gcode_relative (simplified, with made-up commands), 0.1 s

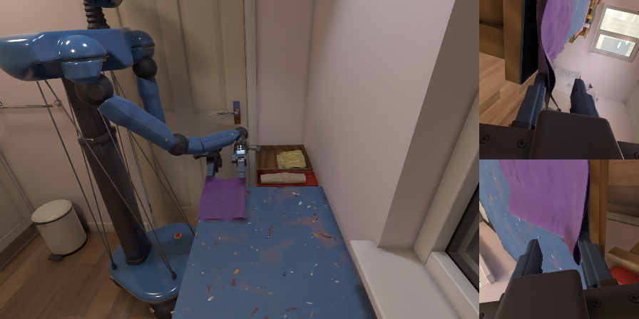R 547 -71 871, 4 -77 -64, -3 64 -77, 47. L 400 -65 870, 0 -97 -26, 0 -26 97, 33. Base. Camera 625 -1034 1504, -8 87 -48, 100 6 -5

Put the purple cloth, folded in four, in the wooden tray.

T1 G91 G1 X0.1 Y1.1 Z-1.5 A0.0 B0.0 C0.0 S39.5
T2 G91 G1 X0.0 Y0.2 Z-1.5 A0.0 B0.0 C0.0 S27.2
